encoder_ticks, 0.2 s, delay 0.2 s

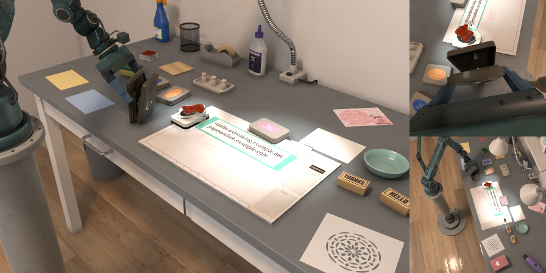R joints -38 47 115 39 21 87, 408 106 88, 28 -53 -80, -89 -46 0, 101. Camera -180 -763 582, 59 60 -53, 71 -70 0
1618,2584,3351,2491,2284,3035,101

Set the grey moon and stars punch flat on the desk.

1652,2557,3363,2427,2278,3022,107
